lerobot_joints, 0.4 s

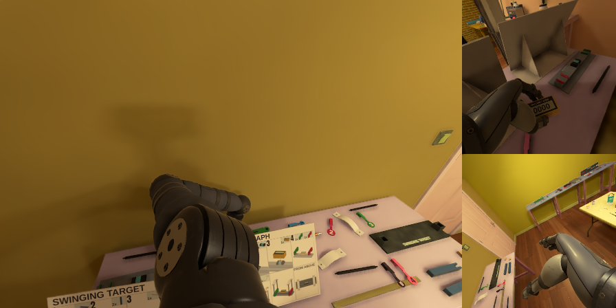R joints 28 54 21 121 73 -87 79, 498 -335 587, 40 76 -50, 86 -51 -8, 96, tips 15 -12 123, 21 106 124, 4 106 125, -13 107 122, -28 104 102. L joints -42 61 10 86 80 -98 -124, 85 539 91, -39 23 -89, 49 87 1, 33, tips 15 -23 124, 24 -71 125, 6 -71 125, -10 -42 56, -22 -42 51. Torso joints 833. Base. Head 77 32. Camera 69 87 807, 19 83 -52, 98 -22 0
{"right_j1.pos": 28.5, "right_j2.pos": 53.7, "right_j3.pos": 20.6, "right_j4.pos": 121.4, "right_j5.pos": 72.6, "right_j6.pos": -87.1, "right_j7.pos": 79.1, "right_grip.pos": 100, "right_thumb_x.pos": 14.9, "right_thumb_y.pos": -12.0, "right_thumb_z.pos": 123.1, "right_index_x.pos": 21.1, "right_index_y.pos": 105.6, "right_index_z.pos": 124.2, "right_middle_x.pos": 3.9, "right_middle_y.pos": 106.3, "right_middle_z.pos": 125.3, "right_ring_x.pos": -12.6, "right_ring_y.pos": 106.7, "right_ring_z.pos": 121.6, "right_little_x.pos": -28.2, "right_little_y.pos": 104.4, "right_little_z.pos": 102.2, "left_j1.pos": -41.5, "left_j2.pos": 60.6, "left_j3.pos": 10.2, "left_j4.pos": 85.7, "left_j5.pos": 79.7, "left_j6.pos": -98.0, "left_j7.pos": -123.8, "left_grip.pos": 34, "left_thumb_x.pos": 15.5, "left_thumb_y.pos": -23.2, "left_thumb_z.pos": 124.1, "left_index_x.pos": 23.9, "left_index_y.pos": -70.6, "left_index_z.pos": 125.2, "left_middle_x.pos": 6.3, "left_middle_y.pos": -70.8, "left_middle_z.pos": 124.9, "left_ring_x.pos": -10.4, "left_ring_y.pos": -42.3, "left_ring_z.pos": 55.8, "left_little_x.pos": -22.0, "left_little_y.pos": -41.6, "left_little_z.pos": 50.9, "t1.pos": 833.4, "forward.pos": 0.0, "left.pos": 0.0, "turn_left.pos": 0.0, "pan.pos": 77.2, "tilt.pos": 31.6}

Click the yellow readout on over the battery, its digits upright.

{"right_j1.pos": 28.5, "right_j2.pos": 53.7, "right_j3.pos": 20.6, "right_j4.pos": 121.4, "right_j5.pos": 72.6, "right_j6.pos": -87.1, "right_j7.pos": 79.0, "right_grip.pos": 100, "right_thumb_x.pos": 14.9, "right_thumb_y.pos": -12.0, "right_thumb_z.pos": 123.1, "right_index_x.pos": 21.1, "right_index_y.pos": 105.6, "right_index_z.pos": 124.3, "right_middle_x.pos": 3.9, "right_middle_y.pos": 106.3, "right_middle_z.pos": 125.3, "right_ring_x.pos": -12.6, "right_ring_y.pos": 106.7, "right_ring_z.pos": 121.6, "right_little_x.pos": -28.2, "right_little_y.pos": 104.3, "right_little_z.pos": 102.2, "left_j1.pos": -42.9, "left_j2.pos": 61.4, "left_j3.pos": 11.5, "left_j4.pos": 88.8, "left_j5.pos": 80.7, "left_j6.pos": -99.7, "left_j7.pos": -121.4, "left_grip.pos": 18, "left_thumb_x.pos": 19.3, "left_thumb_y.pos": -58.8, "left_thumb_z.pos": 110.0, "left_index_x.pos": 21.6, "left_index_y.pos": -50.7, "left_index_z.pos": 119.2, "left_middle_x.pos": 5.5, "left_middle_y.pos": -52.0, "left_middle_z.pos": 117.8, "left_ring_x.pos": -10.6, "left_ring_y.pos": -42.5, "left_ring_z.pos": 55.6, "left_little_x.pos": -21.5, "left_little_y.pos": -41.6, "left_little_z.pos": 50.8, "t1.pos": 833.4, "forward.pos": 0.0, "left.pos": 0.0, "turn_left.pos": 0.0, "pan.pos": 77.2, "tilt.pos": 31.6}
